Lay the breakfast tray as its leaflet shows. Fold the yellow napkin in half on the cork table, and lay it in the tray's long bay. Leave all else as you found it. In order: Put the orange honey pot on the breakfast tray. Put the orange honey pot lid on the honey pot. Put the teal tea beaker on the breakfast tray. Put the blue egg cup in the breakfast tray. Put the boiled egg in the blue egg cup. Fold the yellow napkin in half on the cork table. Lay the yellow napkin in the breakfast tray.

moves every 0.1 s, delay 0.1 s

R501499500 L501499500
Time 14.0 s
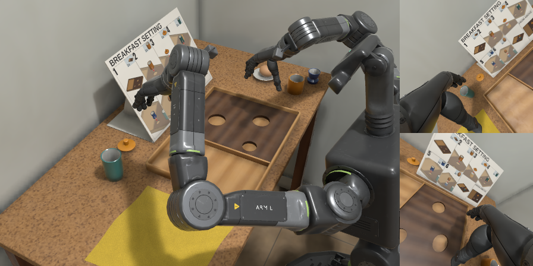C541 R546693529500600500422500563096t515488623i521606624m504606625r487607622l472604602e624666563 L473671463500600500578500437096t515512623i521394624m504394625r487393622l472396602e496666381

hold
Ri501500500r500489501l500498501
Ri502500500m501500500r500458494l502476507
Ri502500500m502500500r502437467l506446496
Rm502500500r503450448l507440468
Rl505462455
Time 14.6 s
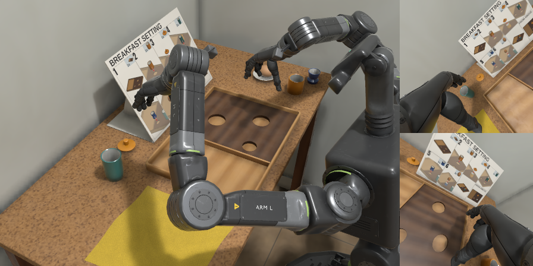C541 R546693530500600500422500563096t515488623i523605624m505606625r488561613l474576609e624666563 L473671463500600500578500438096t515512623i521394624m504394625r487393622l472396602e496666382

Rl501489465
Rl500500486
Ri500498501r500501495l500501494
R507501506500501500500t500506501i500491501m500494500
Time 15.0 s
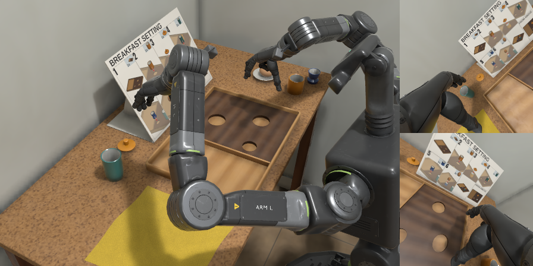C541 R546693530500600500422500563096t515488623i523606624m506606625r490539571l478538563e624666563 L473671463500600500578500438096t515512623i521394624m504394625r487393622l472396602e496666382

R515505515500502500500t500511501i500486501m500488500
R524510526500503500500t500512501i501488500m500488500 L502498500
R530513534500503500500t500506500i501497500m500489500
R533514538500504500500t500505500i500498500m500495500
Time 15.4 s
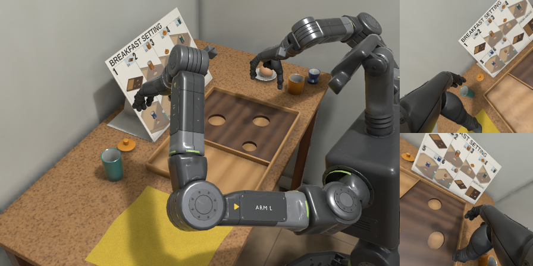C541 R551695535500600500424500564081t515498624i523592626m506596625r490540566l479539560e630669565 L473671463500600500578500437096t515512623i521394624m504394625r487393622l472396602e496666382

R534514538500504500500t500504500i500498500m500499500
R534514538500504500500t500514501i499492500m500496500r500500498l500501498e551517501
R534515538500504500500t500503500i500499500m500498500r500500499l500501500
R534515538500505500500t500510500i500496500m500494500r500500498l501500499
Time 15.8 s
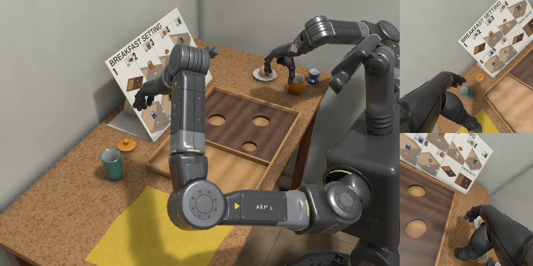C541 R564701551500600500427500568069t515506625i524588626m506590625r490540566l478539559e650677568 L473671463500600500578500437096t515512623i521394624m504394625r487393622l472396602e496666381

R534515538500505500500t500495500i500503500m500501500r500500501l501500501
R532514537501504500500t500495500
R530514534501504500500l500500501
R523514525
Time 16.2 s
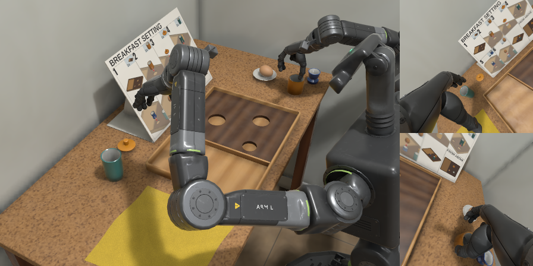C541 R577707567500600500432500573066t515507625i523588626m506588625r490540566l479539559e668683564 L473671463500600500578500438096t515512623i521394624m504394625r487393622l472396602e496666381

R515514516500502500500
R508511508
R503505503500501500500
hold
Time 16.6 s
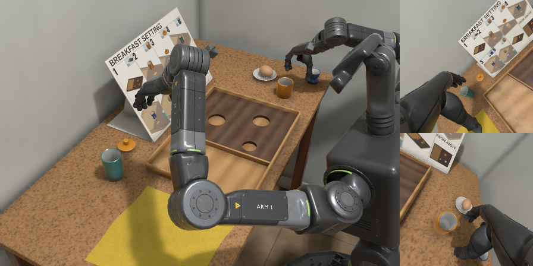C541 R584714575500600500434500575070t515505625i523589626m506589625r490540566l479539560e677687561 L473671463500600500578500438096t515512623i521394624m504394625r487393622l472396602e496666381

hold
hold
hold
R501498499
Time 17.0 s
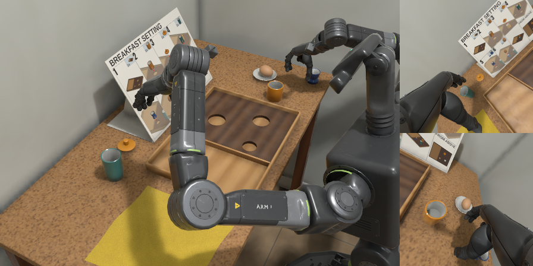C541 R584714575500600500434500575070t515505625i523589626m506589625r490540566l479539560e677687561 L473671463500600500578500438096t515512623i521394624m504394625r487393622l472396602e496666382

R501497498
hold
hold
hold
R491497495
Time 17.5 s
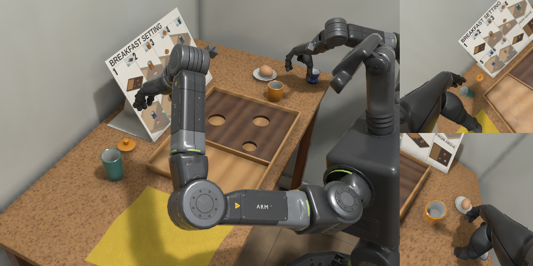C541 R584713575500600500434500575070t515505625i523589626m506589625r490540566l479539560e677687561 L473671463500600500578500438096t515512623i521394624m504394625r487393622l472396602e496666382

R481496489
R470494484e468493513
R465494481e462490513
R465494481
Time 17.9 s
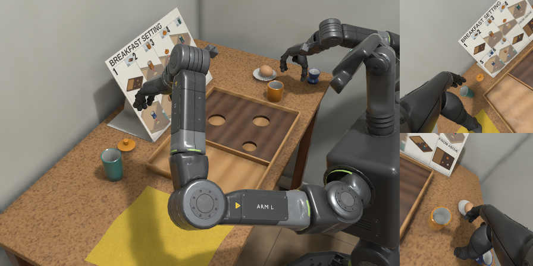C541 R578712571500600500434500575070t515504625i523589626m506589625r490540566l479539560e670685564 L473671463500600500578500438096t515512623i521394624m504394625r487393622l472396602e496666382

R470496482
R480502487
R489507493
R496506497
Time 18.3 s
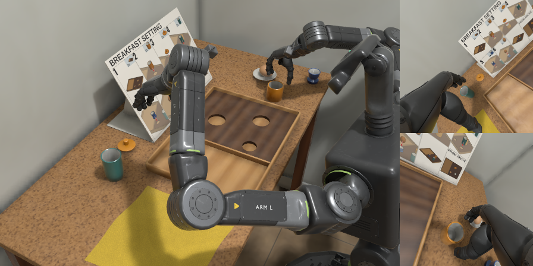C541 R565711564500600500434500575070t515504625i523589626m506589625r490540566l479539560e656682568 L473671463500600500578500437096t515512623i521394624m504394625r487393622l472396602e496666382

hold
hold
hold
R501509500
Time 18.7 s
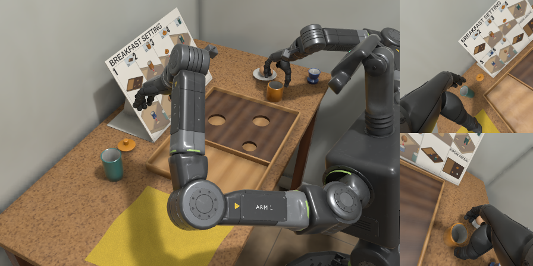C541 R564713564500600500434500575070t515504625i523589626m506589625r490540566l479539560e655683568 L473671463500600500578500438096t515512623i521394624m504394625r487393622l472396602e496666382

R501518500t500501500i500499500m500497500
R501523500t500503500i500496500m500495500
R501519500m500495500
R501512499t500503500i500496500m500495500
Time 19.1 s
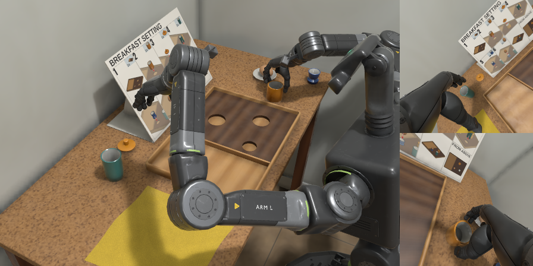C541 R564720564500600500434500575065t515506625i523587626m506586625r490540566l479539560e656685568 L473671463500600500578500438096t515512623i521394624m504394625r487393622l472396602e496666382

Rt500503500i500496500m500495500
Rt500503500i500496500m500495500
Rt500503500i500496500m501500500
Rt500504500i500496500m500502500
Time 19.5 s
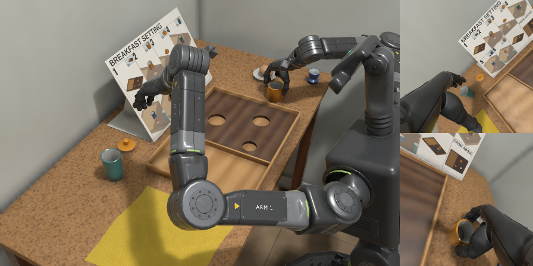C541 R564723564500600500434500575057t515509625i523582626m506580625r490540566l479539560e656686568 L473671463500600500578500438096t515512623i521394624m504394625r487393622l472396602e496666382

Ri500495500m500502500
Rt500499500i501500500
R501496499t500505499i500498499m500496499r500500499l500500499
R501485499t501513499i499495499m500493499r500500497l500500497
R499473499t501518498i499491499m500491498l501500497
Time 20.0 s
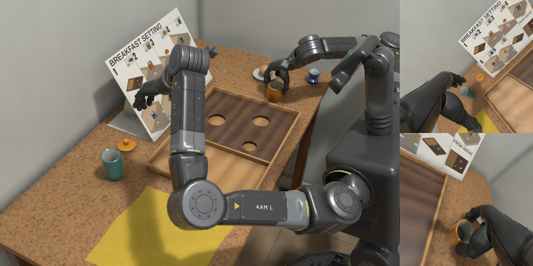C541 R564722564500600500434500575054t515512624i524580625m506581625r490540566l479539559e656686568 L473671463500600500578500438096t515512623i521394624m504394625r487393622l472396602e496666382

R492463494t501516498r500500497e485483501
R483462487t501517498i499489499m500491499r500500497l501501497
R471471479
R463484473r500500497l500500498
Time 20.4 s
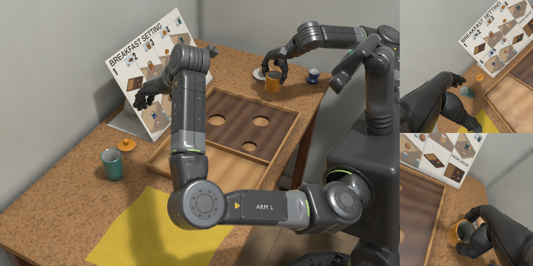C541 R559708561500600500434500575051t515513625i524579625m506579625r490540561l479540555e650681568 L473671463500600500578500438096t515512623i521394624m504394625r487393622l472396602e496666382

R458493470r500500497l500500498
R457497470e448488493
R458499470
R458498470m500492498r499501498l500501498
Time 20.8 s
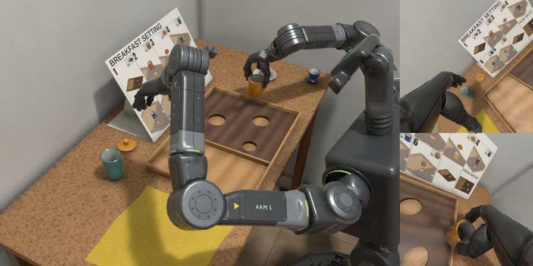C541 R542706549500600500434501575051t515513625i524579625m506579625r491540558l479540553e630676567 L473671463500600500578500438096t515512623i521394624m504394625r487393622l472396602e496666382

R458499469
R459499470
R459500471t500518497r500502499l500501499
R461501473e459496477
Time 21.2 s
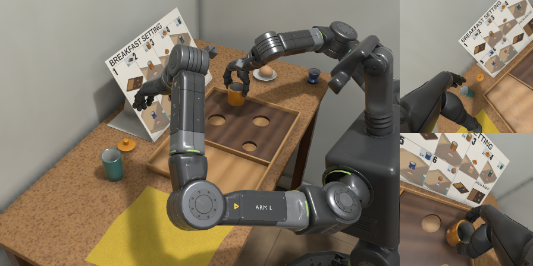C541 R524706536501600500434501575051t515513625i524579625m506579625r490541557l478541551e609673561 L473671463500600500578500438096t515512623i521394624m504394625r487393622l472396602e496666382

R467505476e466498479
R474510480e474501483
R486517489e484509491
R495517496e494510498
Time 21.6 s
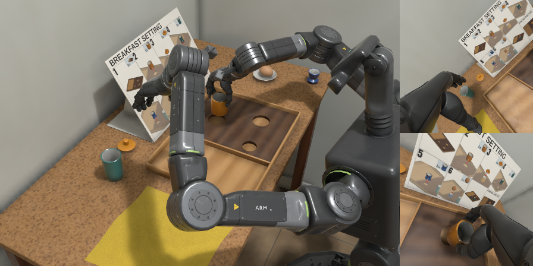C541 R511710527501600500434501575051t514513624i524579625m506579625r490542556l478542551e595672552 L473671462500600500578500438096t515512623i521394624m504394625r487393622l472396602e496666381

R501511500
hold
hold
hold
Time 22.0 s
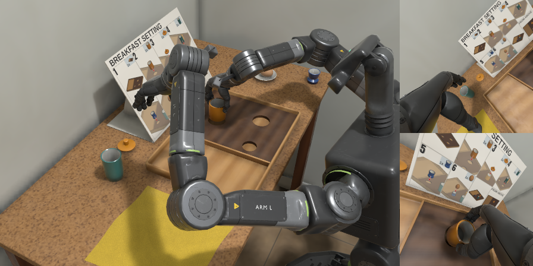C541 R510714527500600500434500575051t514513624i524579625m506579625r490542556l478542551e593675552 L473671463500600500578500437096t515512623i521394624m504394625r487393622l472396602e496666382

hold
hold
R502499501t502518498r500501500
hold
R502499501
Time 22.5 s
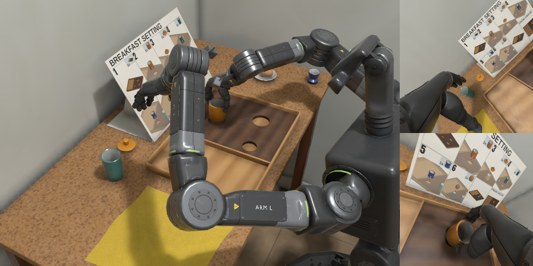C541 R511714527500600500434500575051t515513624i524579625m506579625r490543556l478542551e593675552 L473671463500600500578500438096t515512623i521394624m504394625r487393622l472396602e496666381

hold
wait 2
R501504501
R501510501
R501514501
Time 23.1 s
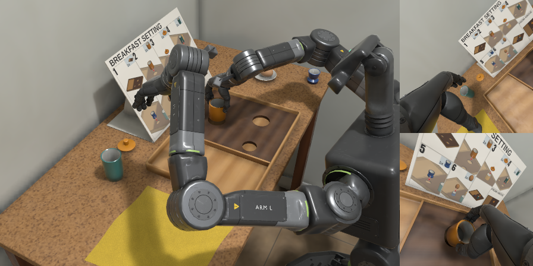C541 R511715527500600500434500575051t515513624i524579625m506579625r490543556l478542551e594676552 L473671463500600500578500438096t515512623i521394624m504394625r487393622l472396602e496666381

R501512500t501514498i499493499m500494498
R502507500t500505500i500498500m500498500
Rt500499500i500501500m500501500
Rt500499500i500501500m500501500
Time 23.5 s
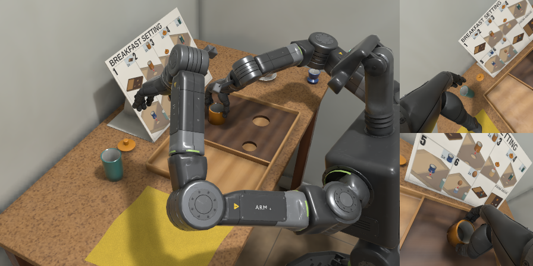C541 R510720527500600500434500575052t515512624i524579625m506579625r490543556l478542551e594678553 L473671463500600500578500438096t515512623i521394624m504394625r487393622l472396602e496666381

Rt500498500i500502500m500502500
Rt500498500i500502500m500502500
Rt500495500i500506500m500506500r500499501l500499501
Rt500494500i500508500m500508500r500500503
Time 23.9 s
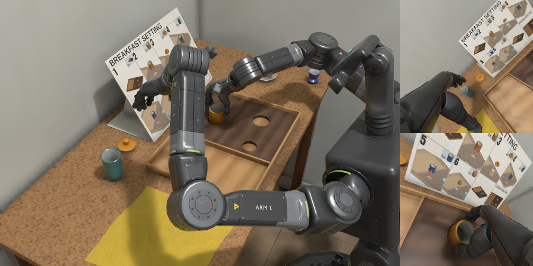C541 R511720527500600500434500575057t515510625i524581625m506581625r490543556l478542551e594679553 L473671463500600500578500438096t515512623i521394624m504394625r487393622l472396602e496666381

Rr500498506l501498505
Rr500499503l501499504
Rr500497504l501498504
Rr500498504l501499503
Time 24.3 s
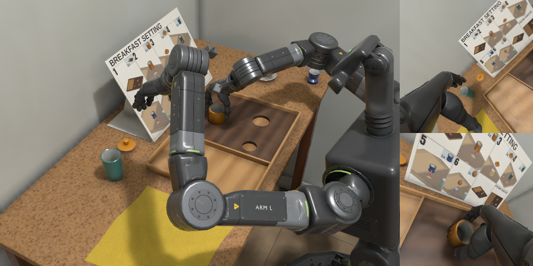C541 R511720528500600500434500575070t515504625i524589625m506589625r490541561l479540555e594679553 L473671463500600500578500438096t515512623i521394624m504394625r487393622l472396602e496666381

hold
Rl500500502
Rr500501501
Rr500501501l500500501
Rl500500501 Lr500502500
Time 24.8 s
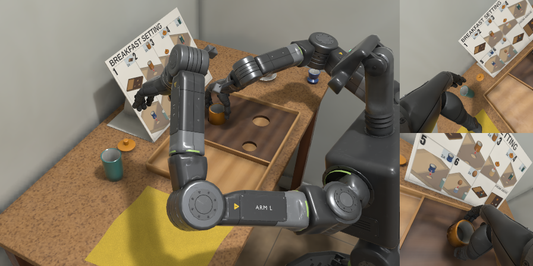C541 R511720527500600500434500575071t515504624i524589625m506589625r490540565l479539559e594679553 L473671463500600500578500438096t515512623i521394624m504394625r487393622l472396602e496666381

Li501500500m501500500r500520501l501508504
Li502500500r501551487l503537506
Li502500500m502500500r502562457l507561486
Lr502541448l506552460
Ll504525456
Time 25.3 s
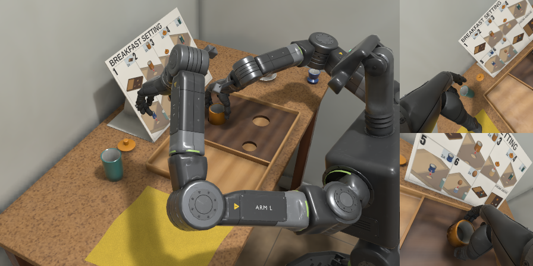C541 R511720527500600500434500575071t515504624i524589625m506589625r490540566l479539559e594679553 L473671463500600500578500438096t515512623i523395624m505394625r488447606l475436607e496666381

Ll500503475
Ll501500492
R501496500 L500501501t500498501i501506501m500503500r500500497l501500495
R501483500 L494509508t500492501i501511501m500508500
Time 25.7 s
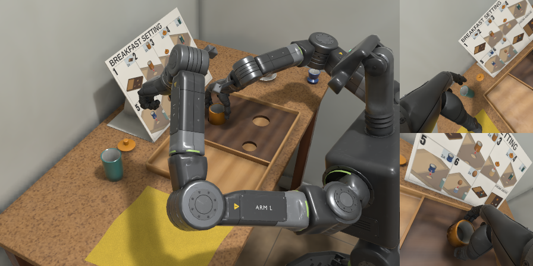C541 R511720527500600500434500575071t515504624i524589625m506589625r490540566l479539559e594679553 L473671463500600500578500438096t515512623i523394624m506394625r490460569l479461564e496666381

R503469499 L486520516t500489501i500514501m500512500l500500497
R511458496 L478529524t500488501i500512500m500512500
R521458492e509476500 L474535528t500488500i500511500m500512500
R536467486 L472537529t500488500i500511500m500512500
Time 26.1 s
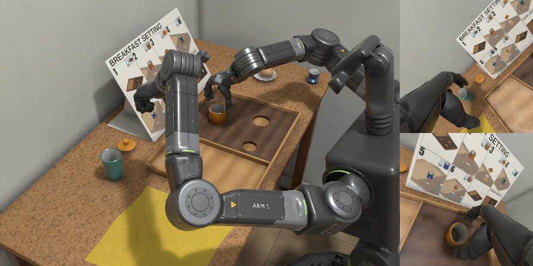C541 R512710527500600500434500575071t515504624i524589625m506589625r490540566l479539559e594674552 L467679468501600500578499438079t515501624i524410626m506406625r490460567l479461560e494669385

R547481481e521480507 L472538529t500488500i500511500m500512500
R553491478500500500500e526478508 L472538530t500488500i500512500m500512500
R554495478e529473506 L472537530t500489500i500505500m500512500e496513525
R555496478e530472503 L471538530t500490500i500506500m500505500
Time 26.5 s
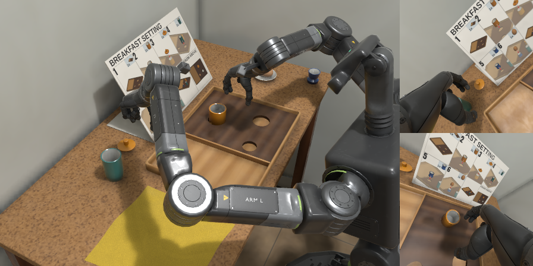C541 R529700520499600500434499575071t515504624i524589625m506589625r490540566l479539559e603664555 L455695480501600500578499437049t515486625i524424626m506421625r490460567l479461560e492675394

R554496478e529473501 L472537529t500498500i500503500m500505500
R552497478e527474498 L474537527t500497500
R549497480e526474495 L476533525t500496499i500503499m500504499r500500499
R541497483e520481496 L483528518t500498500i500501500m500501500
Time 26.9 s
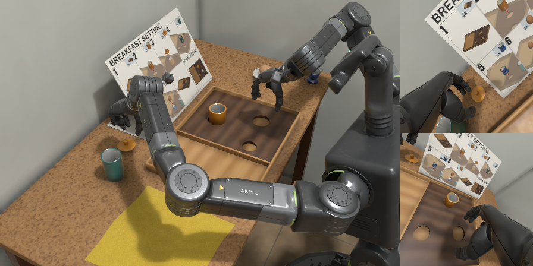C541 R550699511499600500434499575071t515504624i524589625m506589625r490540566l479539559e615653555 L443711492501600499578499437035t515479625i524429626m506429625r490460567l479461560e491681406

R531498487 L490523511
R516499493 L496511505i500499500
L499504502
hold
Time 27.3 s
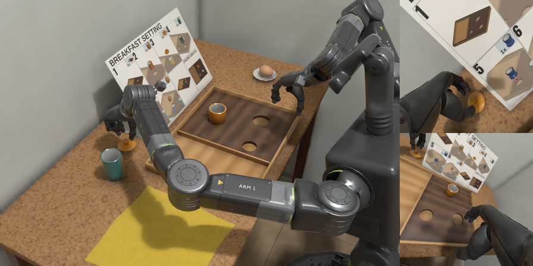C541 R563699506499600500434499575071t515504624i524589625m506589625r490540566l479539559e621648554 L438720497501600500578499437032t515477625i524430625m506430625r490460566l479461560e491685412

R501499500
hold
hold
R501499499 L502497499
L503496499
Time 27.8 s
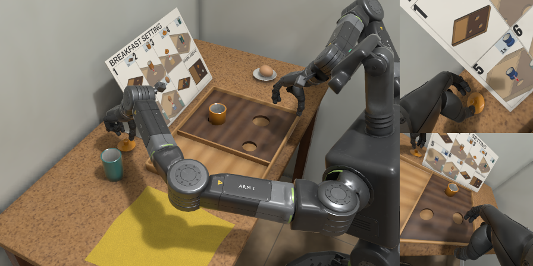C541 R563699506500600500434500575071t515504624i524589625m506589625r490540566l479539559e621648554 L438720498500600500578500437032t515477625i524430625m506430625r490460566l479461560e491685412

hold
hold
hold
L500506500
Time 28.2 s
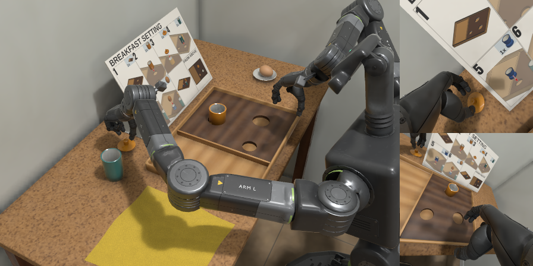C541 R563699506500600500434500575071t515504624i524589625m506589625r490540566l479539559e621648554 L438720497500600500578500438032t515477625i524430625m506430625r490460566l479461560e491685412

R501499499 L500513500t500496500i500502500m500503500
L500517499t500494500i500504500m500505500
L500514499t500494500i500504500m500505500
L501508499t500495500i500504500m500505500
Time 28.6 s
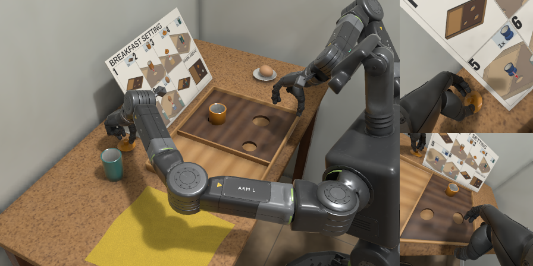C541 R563699505500600500434500575071t515504624i524589625m506589625r490540566l479539559e621648554 L438725497500600500578500437025t515473625i524433625m506434625r490460566l479461560e491687411

Lt500495500i500504500m500505500
Lt500496500i500504500m500505500
Lt500495500i500504500m500505500
R501499500 Lt500495500i500504500m500503500
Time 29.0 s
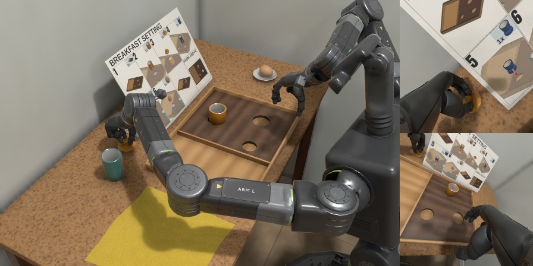C541 R563699505500600500434500575071t515504624i524589625m506589625r490540566l479539559e621647554 L438727497500600500578500438015t515468625i524438625m506439626r490460566l479461560e491688411

Lt499500499i500505500m500500499
L501499500i500505500
L501497500i500505500
L501484500t500496499i500500499m500502499
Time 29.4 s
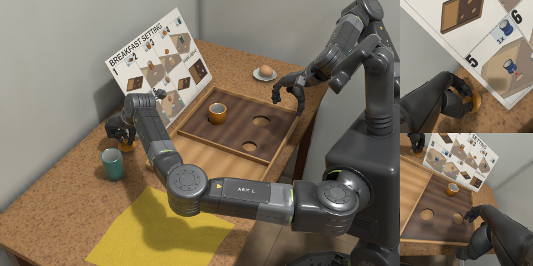C541 R563699505500600500434500575071t515504624i524589625m506589625r490540566l479539559e621648554 L438727497500600500578500438013t515468624i524443626m506439625r490460566l479461560e491688411

L501467500t501490498i499501499m500504499r500499499l500499499
L501451500t502489498i499502499r500500497l501500497
L502445500t501489497i499504499m500505498r500500497l501500497e505472511
L504442501t501491497i499505498m500506497r500500497l501500497
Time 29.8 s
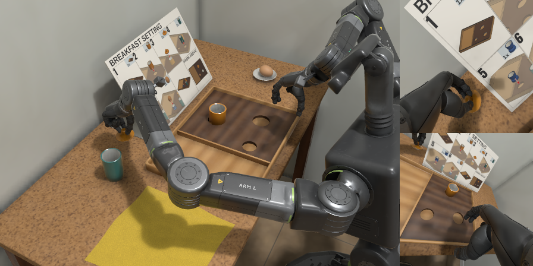C541 R563699505500600500434500575071t515504624i524589625m506589625r490540566l479539559e621647554 L438713497500600500578500438010t515465624i524442625m506439626r490460564l479461558e491683413

L508443502r500500497l501500497
L520448507r500500497
L532456512t501490497r500500497l500500498
L543470517m500506498r500499497l500500498
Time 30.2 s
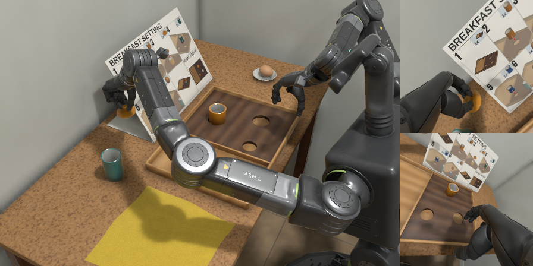C541 R563699505500600500434500575071t515504624i524589625m506589625r490540566l479539559e621647554 L443691499500600500578500438010t515465624i524443625m506440625r490460560l479461554e494672417

L550481520l500499498e506487505
L554490521t501488496i499505498m500507497r500499498
L554492521t501487496i499506498l500499499
L554495521m499508497r500499499l500499499
